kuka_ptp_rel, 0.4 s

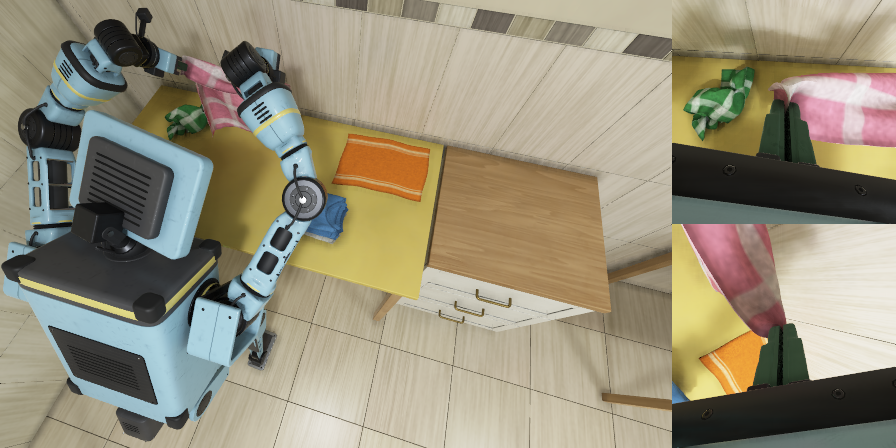R joints 155 25 -81 68 -102 90 -48, 679 -183 1205, 68 -1 -73, 73 0 68, 2. L joints 154 18 -80 65 77 -90 36, 677 124 1198, 67 0 -74, -14 -98 -12, 2. Torso joints 297. Base. Camera 35 -528 1787, 41 12 -90, 27 -96 -1

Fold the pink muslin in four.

R: PTP_REL {A1 -2.29, A2 5.12, A3 0.05, A4 12.30, A5 2.10, A6 2.89, A7 7.08}
R: GRIP(0.0)
L: PTP_REL {A1 -2.03, A2 5.29, A3 -0.36, A4 12.90, A5 2.64, A6 -2.41, A7 7.58}
L: GRIP(2.1)
SET_torso({t1 0.9})
